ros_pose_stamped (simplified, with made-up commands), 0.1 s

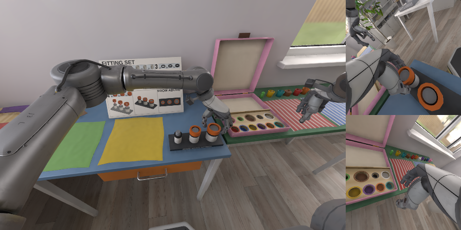R 442 -581 907, 0 0 -100, 71 -71 0, 50, tips 13 17 134, 25 84 135, 7 84 135, -11 44 71. L 480 -240 841, 0 1 -100, 48 88 0, 57, tips 13 -14 134, 25 -88 136, 7 -88 136, -11 -44 70. Base. Head -8 42. Camera 138 -16 1250, 73 -10 -67, -14 -99 0
right_pose: {position: {x: 0.4424, y: -0.5815, z: 0.9065}, orientation: {x: -0.924, y: -0.382, z: 0.001, w: 0.002}}
right_gripper: {position: 0.0504}
right_thumb: {thumb_x: 0.0131, thumb_y: 0.0173, thumb_z: 0.1338}
right_index: {index_x: 0.0254, index_y: 0.0839, index_z: 0.1353}
right_middle: {middle_x: 0.0069, middle_y: 0.0838, middle_z: 0.1351}
right_ring: {ring_x: -0.0105, ring_y: 0.0436, ring_z: 0.0709}
left_pose: {position: {x: 0.4801, y: -0.2400, z: 0.8410}, orientation: {x: -0.248, y: -0.969, z: -0.003, w: 0.002}}
left_gripper: {position: 0.0570}
left_thumb: {thumb_x: 0.0127, thumb_y: -0.0145, thumb_z: 0.1340}
left_index: {index_x: 0.0254, index_y: -0.0878, index_z: 0.1355}
left_middle: {middle_x: 0.0071, middle_y: -0.0876, middle_z: 0.1358}
left_ring: {ring_x: -0.0110, ring_y: -0.0438, ring_z: 0.0699}
base: {forward: 0.0000, left: 0.0000, turn_left: 0.000}
head: {pan: -0.139, tilt: 0.731}

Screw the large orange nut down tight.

right_pose: {position: {x: 0.4422, y: -0.5807, z: 0.9072}, orientation: {x: -0.924, y: -0.382, z: 0.001, w: 0.001}}
right_gripper: {position: 0.0507}
right_thumb: {thumb_x: 0.0133, thumb_y: 0.0166, thumb_z: 0.1338}
right_middle: {middle_x: 0.0075, middle_y: 0.0843, middle_z: 0.1353}
right_ring: {ring_x: -0.0105, ring_y: 0.0436, ring_z: 0.0706}
left_pose: {position: {x: 0.4791, y: -0.2395, z: 0.8428}, orientation: {x: -0.075, y: -0.997, z: -0.002, w: -0.002}}
left_gripper: {position: 0.0563}
left_thumb: {thumb_x: 0.0124, thumb_y: -0.0141, thumb_z: 0.1343}
left_index: {index_x: 0.0254, index_y: -0.0876, index_z: 0.1355}
left_middle: {middle_x: 0.0071, middle_y: -0.0878, middle_z: 0.1357}
left_ring: {ring_x: -0.0110, ring_y: -0.0436, ring_z: 0.0710}
head: {pan: -0.136, tilt: 0.730}
